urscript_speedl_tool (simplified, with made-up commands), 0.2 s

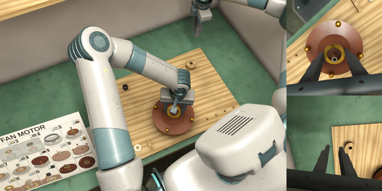R 228 951 823, 0 100 0, 20 0 -98, 27. L 107 1024 446, 0 100 0, -99 0 11, 60. Base. Camera 1128, -2 89 45, 100 3 0

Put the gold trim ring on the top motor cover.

right: speedl(in_tool([0.000, 0.000, 0.000, 0.00, 0.00, 0.00]), a=5)
right: rq_move(202)
left: speedl(in_tool([-0.003, 0.004, 0.028, 0.00, 0.00, 0.00]), a=5)
left: rq_move(155)
set_base([0.000, 0.000, 0.00])
